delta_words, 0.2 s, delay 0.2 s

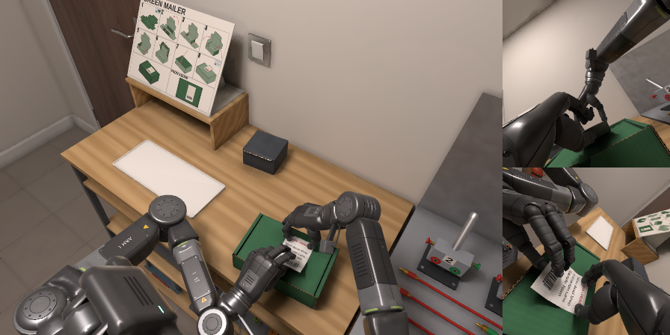R 129 781 480, 1 100 1, -83 0 55, 40, tips 15 20 125, 24 75 125, 6 74 125, -10 40 66, -21 39 59. L 86 758 409, 65 45 62, -23 88 -41, 18, tips 15 -30 125, 23 -63 125, 6 -63 126, -10 -40 66, -21 -40 59. Base. Camera 1686, 0 73 69, 100 0 0

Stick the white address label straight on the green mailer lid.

R down 10 tipnear 1 close 1t502504500i500501500m500506502r500500500l500500500 L left 11 up 2 near 19 close 1t500500500i500500500m500499500r500500500l500500500 B500500500
